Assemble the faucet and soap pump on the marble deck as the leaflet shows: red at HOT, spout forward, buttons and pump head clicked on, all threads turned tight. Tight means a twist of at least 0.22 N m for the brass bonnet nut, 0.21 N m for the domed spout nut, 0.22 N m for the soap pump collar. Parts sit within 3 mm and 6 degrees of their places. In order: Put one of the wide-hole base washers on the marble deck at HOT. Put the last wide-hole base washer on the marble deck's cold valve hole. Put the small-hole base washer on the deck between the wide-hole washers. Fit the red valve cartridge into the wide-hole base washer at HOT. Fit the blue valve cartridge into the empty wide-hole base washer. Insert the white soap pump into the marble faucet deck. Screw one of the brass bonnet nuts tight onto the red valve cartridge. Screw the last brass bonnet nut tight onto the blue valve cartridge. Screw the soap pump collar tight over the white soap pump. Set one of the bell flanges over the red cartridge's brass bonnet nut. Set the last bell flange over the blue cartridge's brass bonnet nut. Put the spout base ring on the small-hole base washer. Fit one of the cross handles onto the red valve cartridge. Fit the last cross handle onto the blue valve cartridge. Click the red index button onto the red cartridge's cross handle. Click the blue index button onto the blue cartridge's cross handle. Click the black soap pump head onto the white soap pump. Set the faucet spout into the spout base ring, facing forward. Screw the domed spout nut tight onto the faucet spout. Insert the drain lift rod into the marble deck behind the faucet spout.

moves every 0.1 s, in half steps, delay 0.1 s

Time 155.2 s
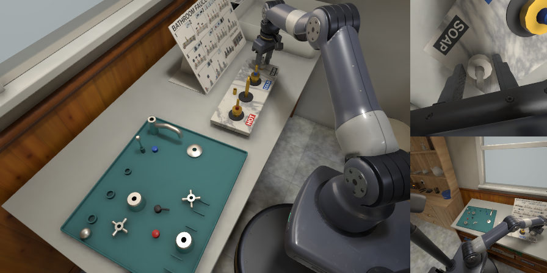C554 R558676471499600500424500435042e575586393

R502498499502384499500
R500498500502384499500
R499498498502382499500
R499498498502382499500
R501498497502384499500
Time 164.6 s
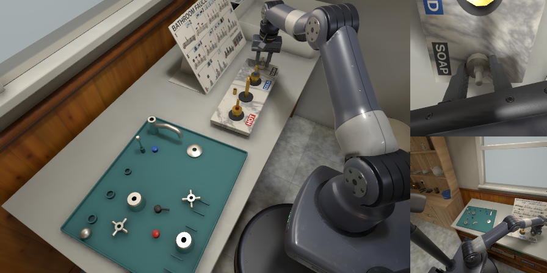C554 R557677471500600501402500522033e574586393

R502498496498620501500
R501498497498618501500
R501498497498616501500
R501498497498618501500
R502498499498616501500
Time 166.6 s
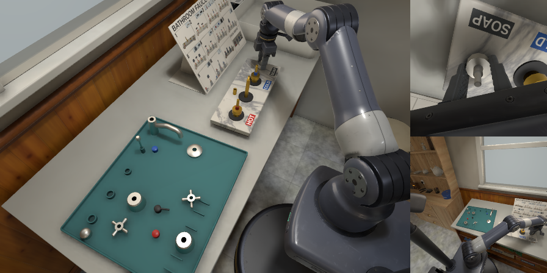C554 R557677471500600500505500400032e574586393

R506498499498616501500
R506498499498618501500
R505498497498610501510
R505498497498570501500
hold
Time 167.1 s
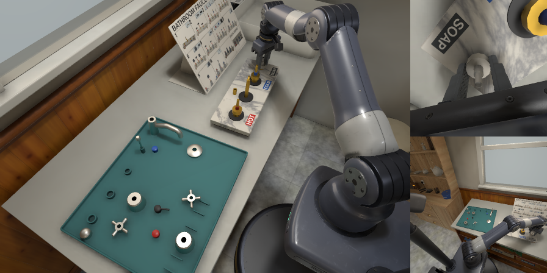C554 R557677471500600501414500449036e574586393

hold
R499498498500492500500
R499498498502450499500
R501498497502406499500
R501498497502388499500
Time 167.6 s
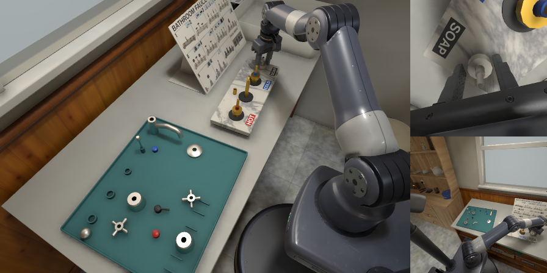C554 R558677471500600501417500444042e575586393

R502498499502384499500
R501498497502382499500
R501498497502382499500
R500498500502384499500
R500498500502384499500
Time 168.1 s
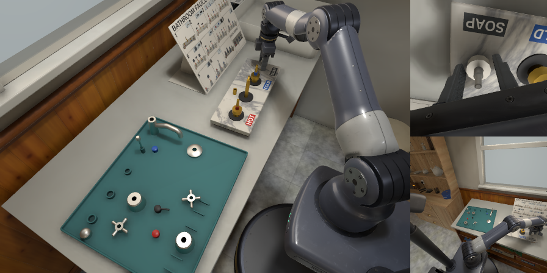C554 R558677471500600501512501401042e575586393

R501498497502384499500
R501498497502382499500
R501498497501382497500
R502498499501382497500
R499498498500382500500
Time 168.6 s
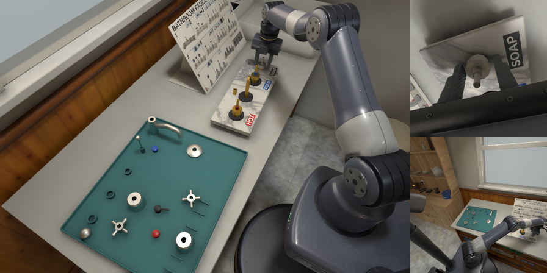C554 R558677471500600501594501465042e574586393

R501500497500384500500
R501500497502384499500
R501498497502384499500
R501496497502384499500
R502498499502384499500
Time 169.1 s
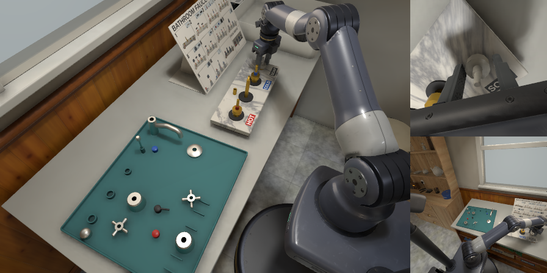C554 R558677471500600500573500569042e574586393

R500498500502382499500
R499498498502382499500
R501498497502382499500
R501498497502384499500
R502498499502384499500
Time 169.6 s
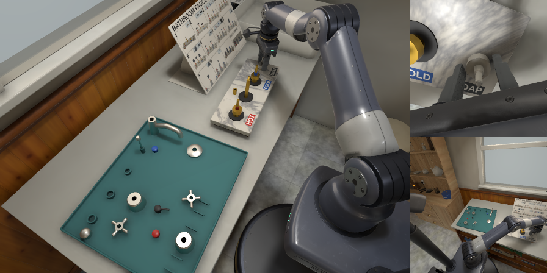C554 R557677471500600500471499596042e574586393

R501498497502384499500
R501498497502382499500
R499498498502390499460
R500498500500432500460
R502500499500476500460
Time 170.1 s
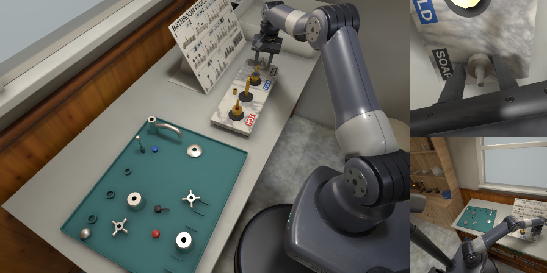C554 R557677471500600501402500519041e574586393

hold
hold
hold
R503500498500546500500
R503500498500590500500
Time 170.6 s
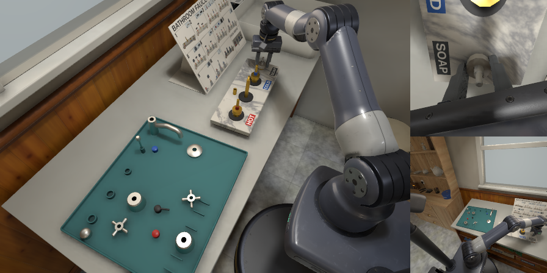C554 R557677471500600500401500512033e574587393

R503500498498608501500
R503500498498610501500
R503500498498610501500
R502500499500610500500
R502500499498610501500
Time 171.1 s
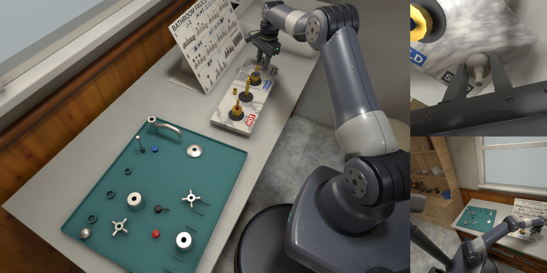C554 R557677471499600501456499590033e574586393

R502500499498608501500
R502500499498608501500
R502500499498608501500
R502500499498608501500
R502500499498608501500
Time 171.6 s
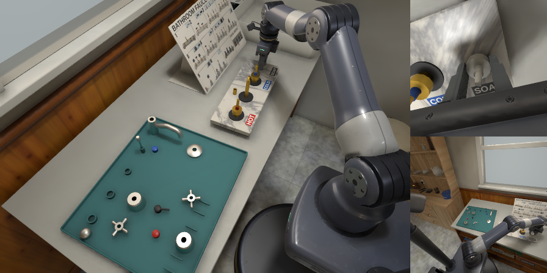C554 R557677471500600501554500584033e574586393

R502500499498608501500
R502500499498608501500
R502498499499608503500
R503498501499608503500
R503498501499608503500
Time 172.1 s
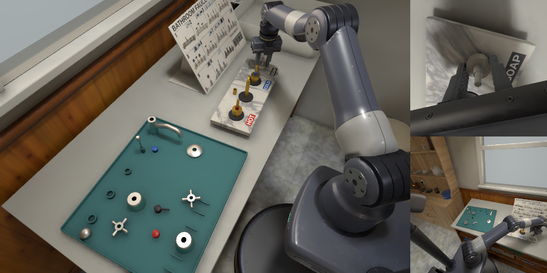C554 R557677471500600501600500500033e574586393

R503498501499606503500
R503498501501588502500
R504498500500568500500
R504498500500546500500
R504498500500532500500
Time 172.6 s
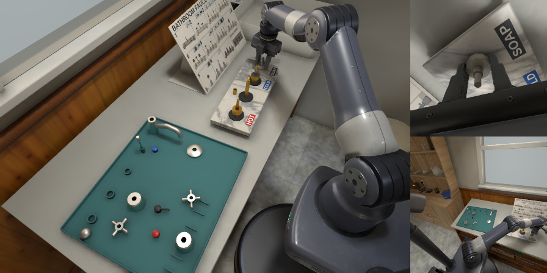C554 R557677471500600500570500428033e574587393

R504498500500526500500
R504498500500524500500
R504498500500524500500
R504498500500524500500
R504498500502522499500
